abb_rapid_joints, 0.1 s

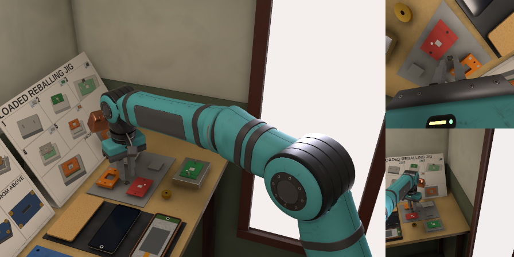R joints 14 27 77 0 76 8, 893 -210 40, 1 -1 -100, 37 93 0, 19. Camera 227 512 800, 45 -72 -53, -85 -53 1
MoveAbsJ [14.1,26.7,76.6,-0.1,75.5,7.7], vmax, fine, tool0;
g_MoveTo 19.0;

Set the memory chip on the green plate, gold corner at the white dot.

MoveAbsJ [14.1,27.2,77.2,-0.1,74.5,6.8], vmax, fine, tool0;
